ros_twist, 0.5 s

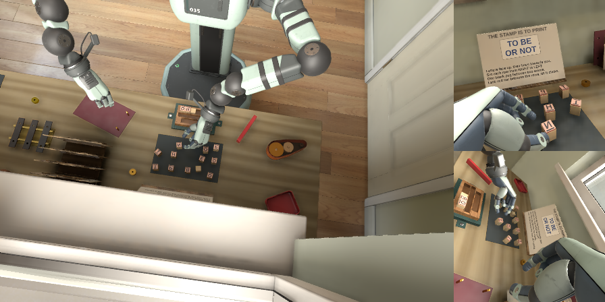R 495 -240 177, 4 0 -100, 65 76 3, 12, tips 13 22 104, 13 57 105, 5 36 62, -8 34 55. L 540 -2 49, 19 -63 -76, -97 -26 -2, 13, tips 13 -21 104, 13 -57 105, 6 -36 62, -9 -34 55. Base. Camera 857 101 1026, -30 4 -95, -14 99 8

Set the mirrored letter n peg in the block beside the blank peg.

right_twist: {linear: {x: 0.000, y: -0.001, z: 0.000}, angular: {x: 0.00, y: 0.00, z: 0.00}}
right_gripper: {position: 0.012}
right_thumb: {thumb_x: 0.000, thumb_y: 0.000, thumb_z: 0.000}
right_index: {index_x: 0.000, index_y: 0.000, index_z: 0.000}
right_middle: {middle_x: 0.000, middle_y: 0.000, middle_z: 0.000}
right_ring: {ring_x: 0.000, ring_y: 0.000, ring_z: 0.000}
left_twist: {linear: {x: 0.007, y: -0.013, z: -0.016}, angular: {x: -0.01, y: -0.01, z: 0.01}}
left_gripper: {position: 0.013}
left_thumb: {thumb_x: 0.000, thumb_y: 0.000, thumb_z: 0.000}
left_index: {index_x: 0.000, index_y: 0.000, index_z: 0.000}
left_middle: {middle_x: 0.000, middle_y: 0.000, middle_z: 0.000}
left_ring: {ring_x: 0.000, ring_y: 0.000, ring_z: 0.000}
cmd_vel: {linear: {x: 0.000, y: 0.000}, angular: {z: 0.000}}
